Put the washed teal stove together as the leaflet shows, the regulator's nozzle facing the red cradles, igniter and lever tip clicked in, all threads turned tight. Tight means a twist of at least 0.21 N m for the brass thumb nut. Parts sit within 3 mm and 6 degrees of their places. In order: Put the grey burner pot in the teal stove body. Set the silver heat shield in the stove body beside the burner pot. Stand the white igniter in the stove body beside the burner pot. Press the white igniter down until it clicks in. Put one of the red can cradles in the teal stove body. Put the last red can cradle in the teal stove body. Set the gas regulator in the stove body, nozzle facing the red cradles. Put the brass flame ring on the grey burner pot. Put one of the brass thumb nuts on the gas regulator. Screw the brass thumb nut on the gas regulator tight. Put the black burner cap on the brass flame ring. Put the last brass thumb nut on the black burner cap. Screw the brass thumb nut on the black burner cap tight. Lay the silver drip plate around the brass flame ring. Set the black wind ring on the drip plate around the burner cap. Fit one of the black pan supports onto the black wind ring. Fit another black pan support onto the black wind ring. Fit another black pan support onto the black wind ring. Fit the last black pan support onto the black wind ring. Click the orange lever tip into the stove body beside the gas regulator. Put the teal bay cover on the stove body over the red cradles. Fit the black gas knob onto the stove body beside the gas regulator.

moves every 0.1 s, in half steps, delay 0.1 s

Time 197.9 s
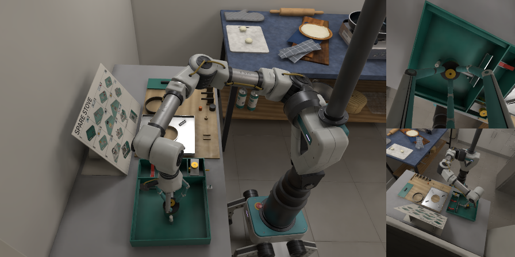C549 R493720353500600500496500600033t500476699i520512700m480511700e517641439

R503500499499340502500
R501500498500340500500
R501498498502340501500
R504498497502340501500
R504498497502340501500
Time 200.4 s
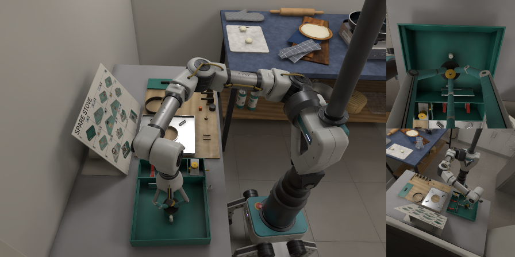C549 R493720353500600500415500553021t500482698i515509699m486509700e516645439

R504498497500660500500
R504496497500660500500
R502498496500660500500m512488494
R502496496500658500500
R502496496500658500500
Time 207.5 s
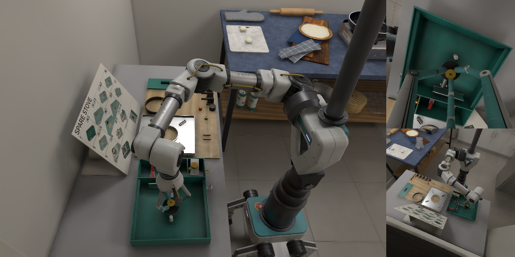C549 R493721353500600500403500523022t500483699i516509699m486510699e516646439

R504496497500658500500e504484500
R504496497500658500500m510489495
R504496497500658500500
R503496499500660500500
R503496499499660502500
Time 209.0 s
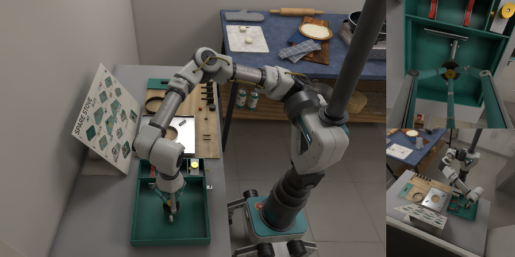C549 R493721353500600500588500452021t500482699i515508699m486508699e519632437

R503496499500660500500
R503496499500660500500e514468489
R503496499500652500500t500508498i490494497m508492497
R502496501500610500500t500503499i497498499m503497499
R502496501500562500500t500499500i501500500m500501500
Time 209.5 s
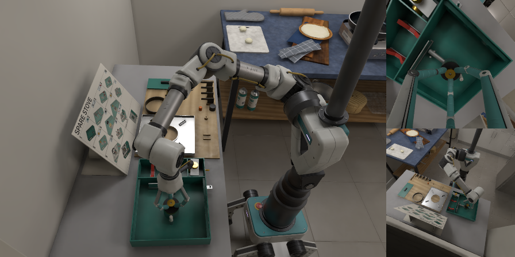C549 R493721353500600500509500400022t500482699i515509699m485508700e522627435

Rt500499500i501501500m499501500
R503496499500508500500t500498500i501501500m498500500
Rt500497500i502501500
Ri503501500m497500500
hold
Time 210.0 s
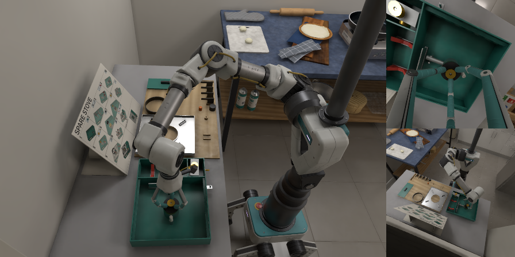C549 R493720353500600500491500400028t500479699i518510699m483510700e523625435

Rm498501500
Rt500499500m499501499
R503498499500492500500i500501500
R503498499500450500500
R503498499500402500500
R501498498500364500500i501500500
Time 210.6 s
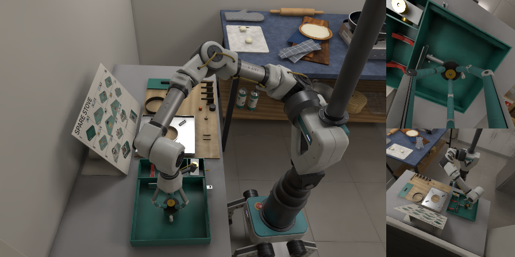C549 R493720353500600500504500400033t500477699i520512700m480511699e522626435

R501498498502348501500
R501498498501344503500
R503498499502342501500
R503498499500340500500
R503498499500340500500e490528506
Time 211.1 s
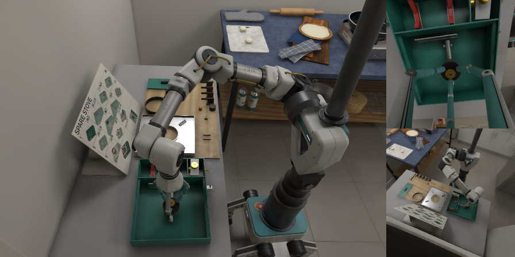C549 R493720353500600500588500453033t500477699i520512700m480511699e520632437

R503498499500340500500
R503498499499340502500
R504498497499340502500
R501498498501340503500
R503498499502340501500
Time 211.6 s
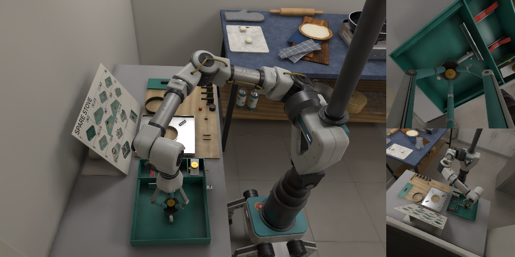C549 R493720353500600499574500567033t500477699i520512700m480511699e517638439

R504498497502340501500
R503500499500340500500e494520499
R501498498500340500500
R501498498500340500500
R504498497500340500500
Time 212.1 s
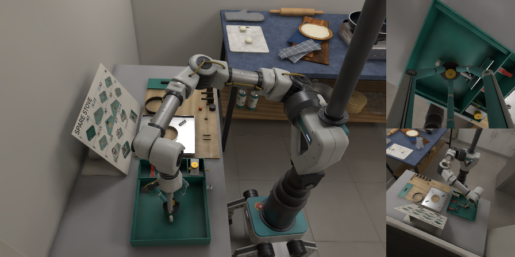C549 R493720353500600500484500599033t500477699i520512700m480511699e517642439

R503498499500340500500
R503498499500340500500
R503498499499340502500
R504498497499340502500
R503500499502342501500e498512499
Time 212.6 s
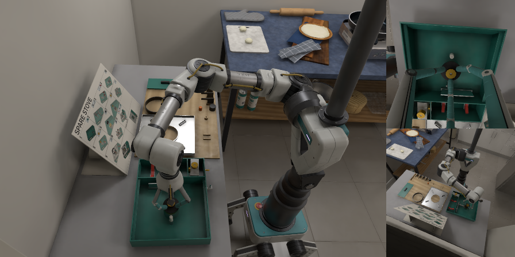C549 R493720353500600499402500519033t500477699i520512700m480511699e515646439

R503498499502340501500t500502500i497499500m502499500
R501500498502340501500t500504500i495498500m504498500
R501498498500348500500t500504500i496497500
R501500498500392500500t500504500i496497500m504498500
R503498499t500504500i500499500m499500500
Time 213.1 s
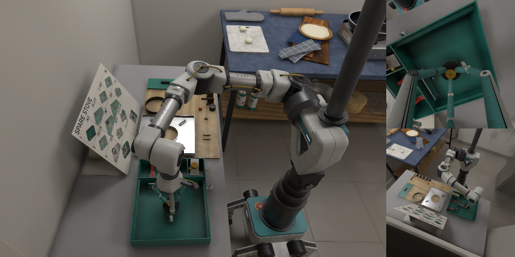C549 R493721353500600500429500430025t500481699i517510700m483510699e515648439

R503498499t500501500i498498499m501499500
Rt500504498i492496497m507496497
Rt500508497i487493496m513493496
Rt500510497i485492495m514493496
Ri486493495m513493496
hold
R501498498500526500500
